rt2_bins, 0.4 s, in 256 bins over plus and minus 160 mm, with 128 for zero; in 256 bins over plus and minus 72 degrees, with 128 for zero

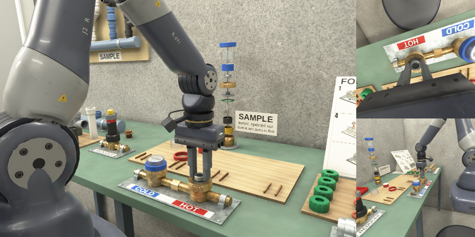R 396 -77 70, -1 0 -100, 1 100 0, 27. Base. Camera -89 -372 340, 79 57 -23, 58 -81 -4

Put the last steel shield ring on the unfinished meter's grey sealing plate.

0 128 128 126 129 128 128 170 128 128 128
